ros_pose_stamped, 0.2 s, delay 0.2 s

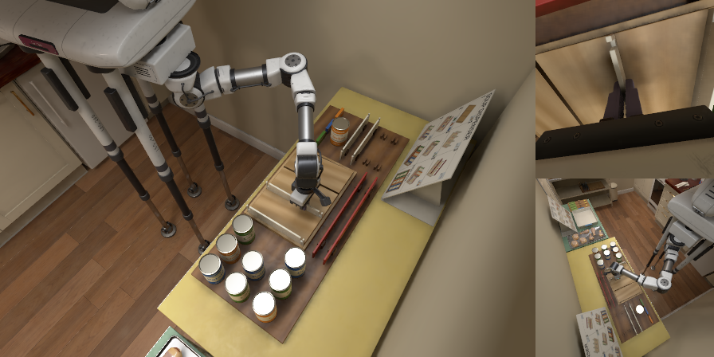R 722 -137 61, 0 0 -100, -19 -98 0, 5. Base. Camera 905 -682 1093, -28 48 -83, 91 42 -6
pose: {position: {x: 0.7219, y: -0.1374, z: 0.0609}, orientation: {x: 0.996, y: -0.094, z: -0.002, w: 0.002}}
gripper: {position: 0.0053}
base: {forward: 0.0000, left: 0.0000, turn_left: 0.000}

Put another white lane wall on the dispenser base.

pose: {position: {x: 0.7217, y: -0.1374, z: 0.0597}, orientation: {x: 0.996, y: -0.094, z: 0.001, w: 0.002}}
gripper: {position: 0.0183}
